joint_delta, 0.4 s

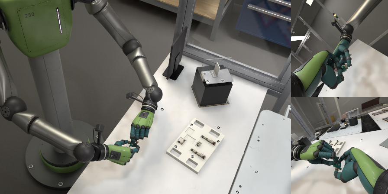R joints 48 6 -42 50 90 -52 -2, 634 92 94, -38 73 -57, 89 46 0, 20, tips 14 23 124, 15 71 125, 6 45 62, -10 43 56, -22 42 51. L joints 27 26 -26 82 94 -39 -71, 638 106 100, 45 -46 -76, -36 69 -63, 0, tips 17 -34 107, 19 -54 108, 6 -45 63, -10 -43 56, -22 -41 51. Camera 1221 -334 1241, -51 41 -76, 57 82 6

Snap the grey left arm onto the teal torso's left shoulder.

R500500500500500500500485t502517496i502483496m500499501r500500500l501500501 L494502498511495504507501t500495498i501505497m500500500r500501500l501501501
